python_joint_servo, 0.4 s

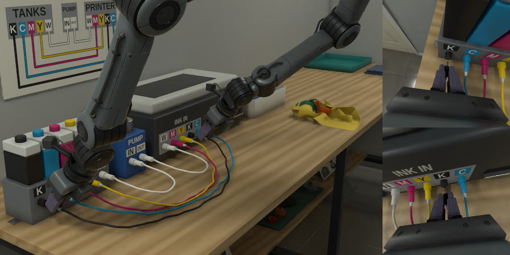R joints 27 29 -75 79 8 -48 -109, 524 -141 61, 64 -1 -77, -1 -100 1, 12. L joints 52 55 -114 69 8 -13 -78, 526 464 62, 64 0 -77, 0 -100 0, 12. Torso joints 708. Base. Camera -313 1140 570, 54 -79 -30, -82 -57 0
right.servo_j([0.475, 0.504, -1.314, 1.379, 0.141, -0.842, -1.899])
right.gripper.move(0.012)
left.servo_j([0.908, 0.965, -1.991, 1.211, 0.141, -0.231, -1.367])
left.gripper.move(0.012)
torso.move(0.708)
base.move(0.000, 0.000, 0.000)

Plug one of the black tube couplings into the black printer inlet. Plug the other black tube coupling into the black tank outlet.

right.servo_j([0.490, 0.487, -1.295, 1.345, 0.111, -0.829, -1.894])
right.gripper.move(0.000)
left.servo_j([0.916, 0.940, -1.979, 1.171, 0.117, -0.214, -1.358])
left.gripper.move(0.000)
